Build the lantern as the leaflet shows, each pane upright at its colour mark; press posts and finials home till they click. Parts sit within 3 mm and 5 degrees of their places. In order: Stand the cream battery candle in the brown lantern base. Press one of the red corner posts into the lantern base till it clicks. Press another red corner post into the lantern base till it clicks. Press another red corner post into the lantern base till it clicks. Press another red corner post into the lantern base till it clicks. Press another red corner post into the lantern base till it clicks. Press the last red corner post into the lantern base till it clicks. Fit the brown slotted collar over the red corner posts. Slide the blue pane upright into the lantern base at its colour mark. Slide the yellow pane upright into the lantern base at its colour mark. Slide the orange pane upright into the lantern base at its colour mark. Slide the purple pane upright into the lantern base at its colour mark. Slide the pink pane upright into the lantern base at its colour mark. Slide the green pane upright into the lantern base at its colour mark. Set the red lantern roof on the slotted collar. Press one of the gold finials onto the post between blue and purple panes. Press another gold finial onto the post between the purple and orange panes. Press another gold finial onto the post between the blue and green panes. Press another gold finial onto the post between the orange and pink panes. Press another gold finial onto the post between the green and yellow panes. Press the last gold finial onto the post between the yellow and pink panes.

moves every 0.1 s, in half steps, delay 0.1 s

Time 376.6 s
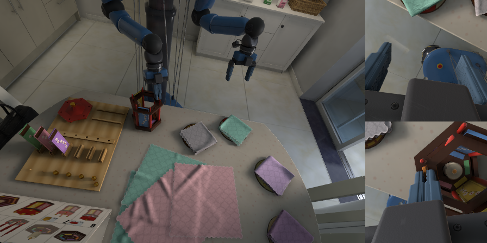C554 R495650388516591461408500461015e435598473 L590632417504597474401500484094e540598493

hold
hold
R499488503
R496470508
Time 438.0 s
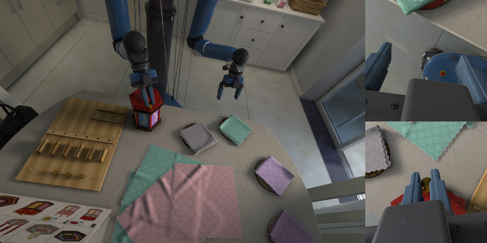C554 R491634370529582450414500449015e445632458 L590666417504597474401500484094e540632492

R541488558502490499500
R530510543502494499500
R520528529500496500500
R511540515
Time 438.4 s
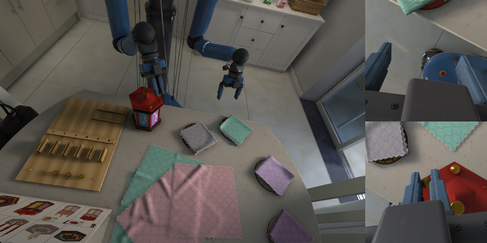C554 R498635380532582452417500445015e443633463 L590667417504597474401500484094e540632492

R504540505
R501526502
hold
hold
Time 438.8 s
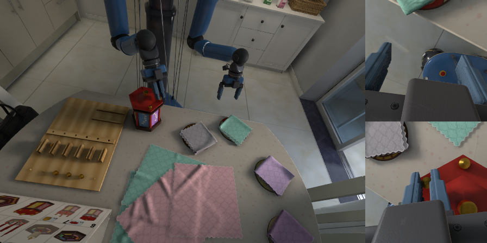C554 R498641381532582452417500444015e440633466 L590666417504597474401500484094e540632492

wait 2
R500502500
R501506502
R501510502
R500514500
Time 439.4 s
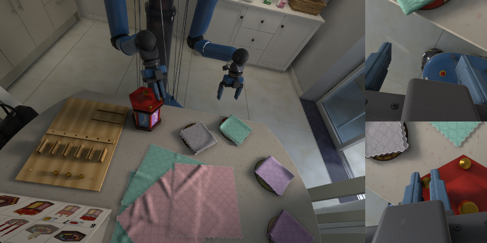C554 R498642381532582452417500444015e440633467 L590666417504597474401500484094e540632492

R500516500
R500514500
R500514500
R500518500
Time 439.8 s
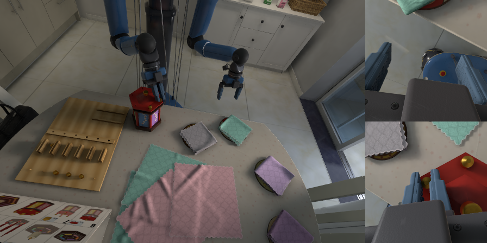C554 R498644381532582452417500444015e439633468 L590666417504597474401500484094e540632492

R500524500
R500530500
hold
hold
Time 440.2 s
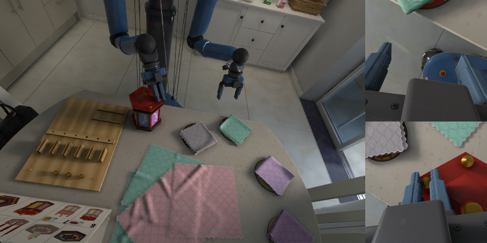C554 R498645381533580450417500445015e438633469 L589666417504597474401500484094e540632493

hold
R500510500
R500498500505498503512
R500494500
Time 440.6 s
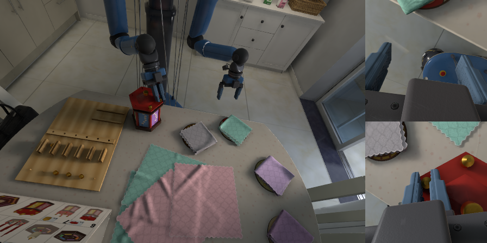C554 R498645381532581452417500444015e439633469 L590667417504597474401500484094e540632493

hold
hold
hold
hold
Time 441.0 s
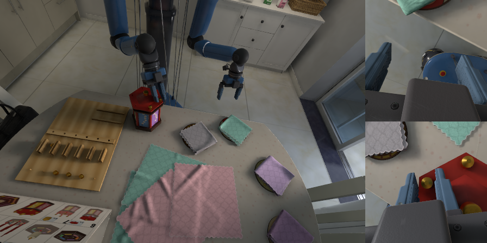C554 R498644381532582452417500444027e439633468 L590666417504597474401500484094e540632492

R502498499
R500478500
R497458499
R491452492503502501500
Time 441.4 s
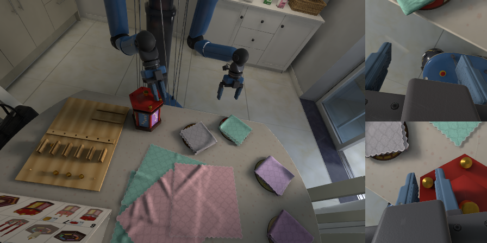C554 R498639381532582452417500444027e441633466 L590666417504597474401500484094e540632492

R484454482503506501503
R471470469502508499500
R457488457503512501500
R442508443504516501500
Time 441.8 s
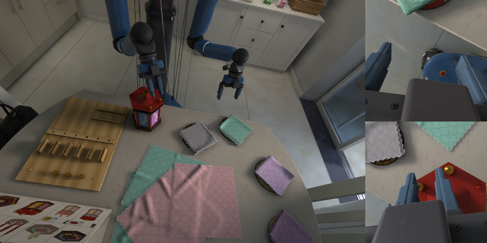C554 R492633375529583452414501449030e445632459 L590666417504597474401500484094e540632493

R435522433504518501500
R432532429505518503500
R430534430505520503500
R430536432503520501500
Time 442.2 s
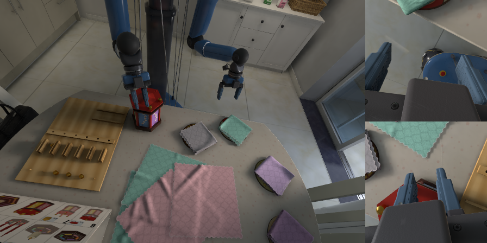C554 R477639359522585452408502462030e445632452 L590666417504597474401500484094e540632493

R432536431503518501500
R430536432505518503500
R430536432505520503500
R432536431503520503500
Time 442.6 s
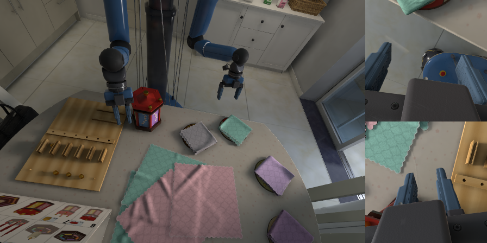C554 R464646346515587453404502473030e444631446 L590666417504597474401500484094e540632493

R432536431503520503500
R430534432504520501500
R430534432504518501500
R432536431503518503500
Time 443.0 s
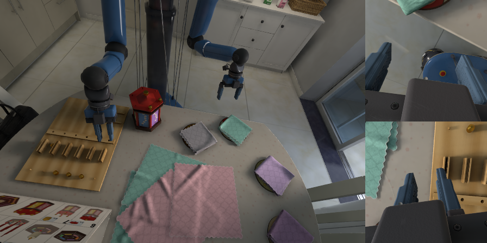C554 R446655328507589455401502489030e441626431 L590666417504597474401500484094e540632493

R434538431503520503500
R435540434503518501500
R441546441503516501500
R451556452503514501500
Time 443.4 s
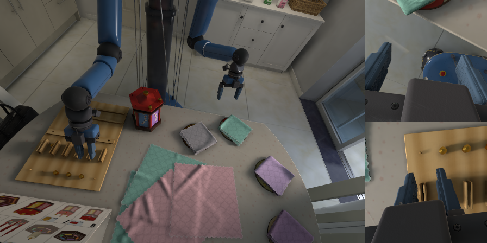C554 R432665314500590457400501503030e438620419 L590666417504597474401500484094e540632493

R463562463503510501500
R479558479501506502500
R493546492
R501526497
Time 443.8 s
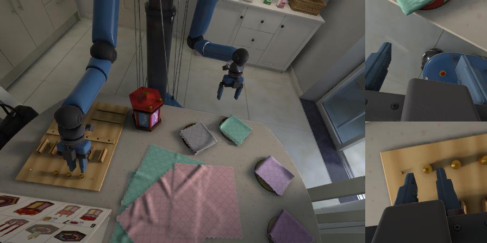C554 R426677308497591458400500508030e436615412 L590666417504597474401500484094e540632493

R502508499
R502500499500502500500
hold
hold
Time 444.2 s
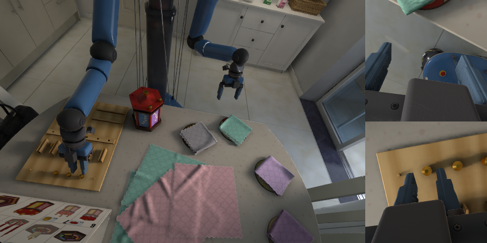C554 R427678308496591458400500509030e436615412 L590666417504597474401500484094e540632493

R500516494
R500532485
R498536482
R499530484
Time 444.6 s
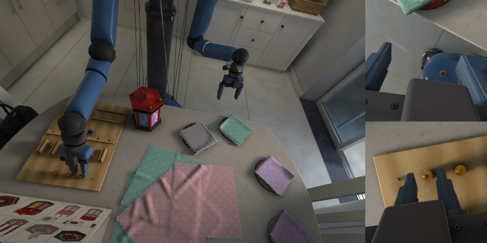C554 R427683306496591458400500509030e436613409 L590666417504597474401500484094e540632493

R499518492
hold
hold
R500498500500500500470
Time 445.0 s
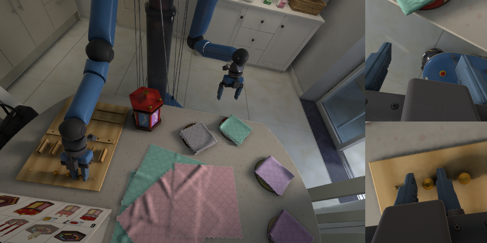C554 R426686304496591458400500509030e436610405 L590666417504597474401500484094e540632492

R500500500
hold
hold
hold
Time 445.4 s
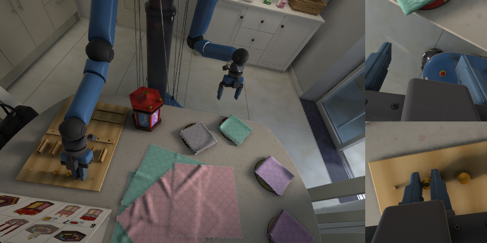C554 R426686304496591458400500509016e435610405 L590666417504597474401500484094e540632493

hold
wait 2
R501486502
R504470507
R518458524500498500500
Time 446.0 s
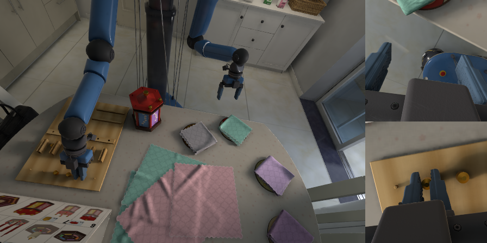C554 R427683305497591458400500509015e436611407 L590667417504597474401500484094e540632492

R530454543
R542452560500496500500
R549450568500494500500
R552450572
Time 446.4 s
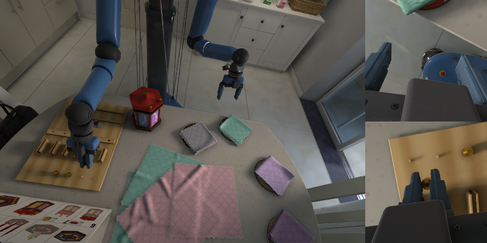C554 R434674315498591458400500506015e438619418 L590666417504597474401500484094e540632492

R550452572500496500500
R550452572502494499500
R552452572502494499500
R552452572500496500500
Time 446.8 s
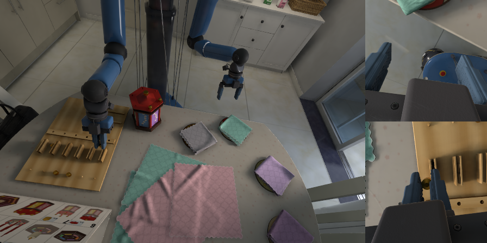C554 R447661333499591458400500502015e443628435 L590666417504597474401500484094e540632492

R552454572500496500500
R552452572502494499500
R552452572502494499500
R552452572500496500500
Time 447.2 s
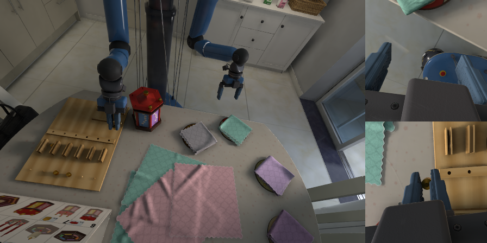C554 R458651349501591458400500498015e445630446 L590666417504597474401500484094e540632492

R551452570500496500500
R550454570500494500500
R548458567502494499500
R540472554502496499500
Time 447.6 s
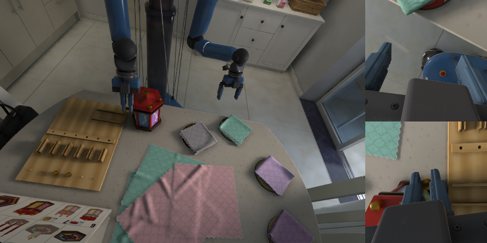C554 R469640365502591458400500495015e445632453 L590666417504597474401500484094e540632492

R529488539
R515506520
R504518507
R501514502500498500500
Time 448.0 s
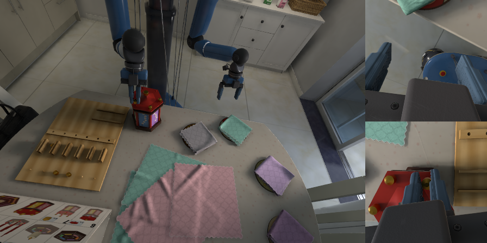C554 R473641371503591458400500494015e445632456 L590666417504597474401500484094e540632492

R500504500
hold
hold
R501502497
R501506497
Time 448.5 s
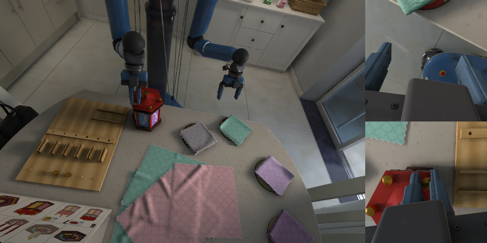C554 R473642370503591458400500493015e445632457 L590666417504597474401500484094e540632492

R499512498
R500514500
R500514500
R500514500
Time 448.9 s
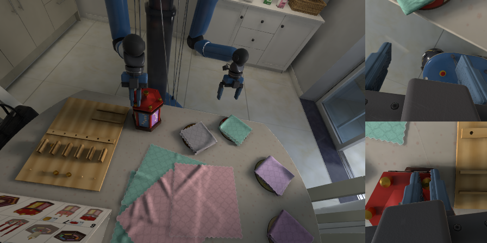C554 R473645370503591458400500493015e444632458 L590666417504597474401500484094e540632493

R500514500
R500522500
R500528500
R500532500
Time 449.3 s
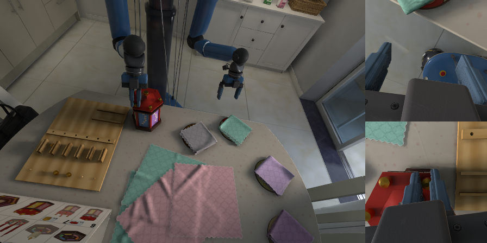C554 R473645370503590456400500493015e444632459 L590666417504597474401500484094e540632493

hold
R500526500
hold
hold
R501512497
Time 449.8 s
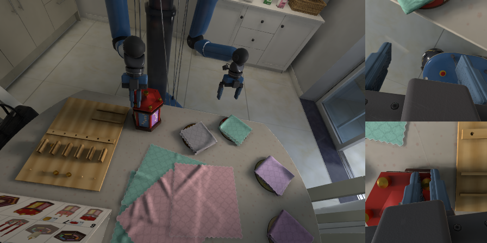C554 R473646370503590456400500493015e443632460 L590666417504597474401500484094e540632493

R501498497504500501512
R502496499
hold
hold
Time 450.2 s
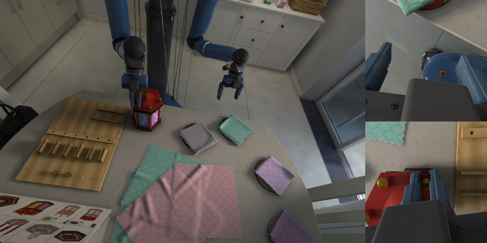C554 R473645370503591458400500493027e444633458 L590667417504597475401500484094e540632492

hold
R498498501
R497496499
R499478498
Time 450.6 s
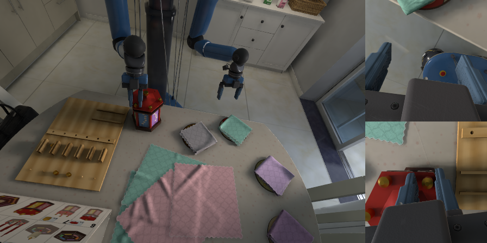C554 R473645370503591458400500493027e444632458 L590666417504597474401500484094e540632493

R501460497497500499500
R499458496493500498500
R494468494491502497503
R481486479491502497500
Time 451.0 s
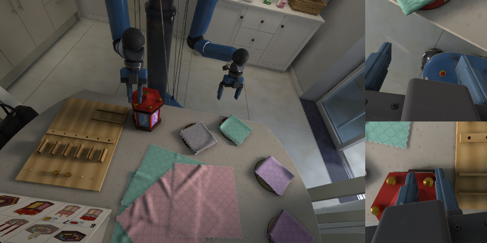C554 R472637369504589454400501494027e445632456 L590666417504597474401500484094e540632492

R465506461493504498500
R448526447496506499500
R438540438498508501500
R433546433501508502500
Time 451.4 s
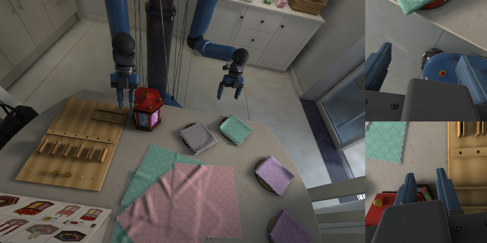C554 R464640360503587450400502497030e444632455 L590666417504597474401500484094e540632493

R433546433501508502500
R433546433498508501500
R433548435498508501500
R433548433499508503500
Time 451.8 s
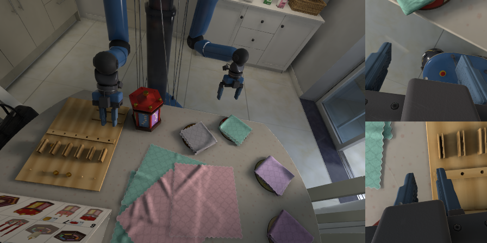C554 R449651345500587450400502503030e443631448 L590666417504597474401500484094e540632492

R433548433499508503500
R433548433500508500500
R433546435500508500500
R433546435499508503500
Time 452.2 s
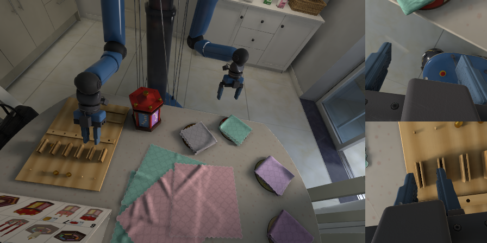C554 R432663328496587451400501510030e439627435 L590666417504597474401500484094e540632493

R433546435499506503500
R435548434500506500500
R441548439500508500500
R457542457
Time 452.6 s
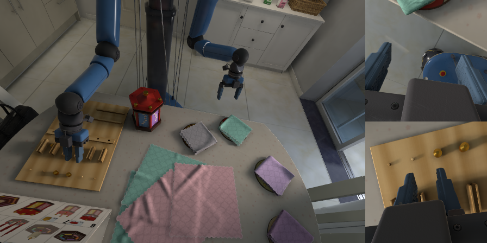C554 R420672315494587451401501514030e435623425 L590666417504597474401500484094e540632493

R473534475499504503500
R490520488
hold
hold
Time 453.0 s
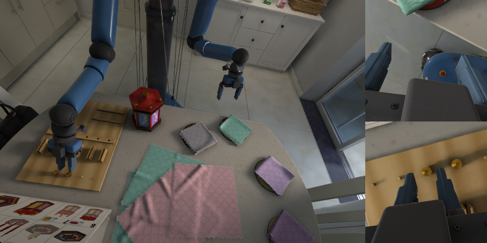C554 R414678310491587451401500517030e433618417 L590666417504597474401500484094e540632492

hold
R498516492
R496530482
R496534480
